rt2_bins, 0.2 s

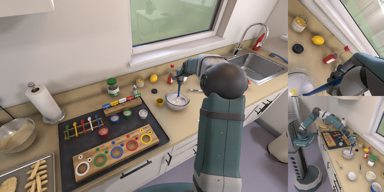R 722 -88 183, 4 -17 -98, 100 8 3, 0, tips 15 35 124, 25 51 126, 5 48 125. Base. Head -2 44. Camera 24 171 752, 71 -2 -70, -3 -100 0

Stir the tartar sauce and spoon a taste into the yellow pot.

0 98 130 126 128 128 127 255 128 128 128 128 128 128 128 128 128 128 128 128 128 128
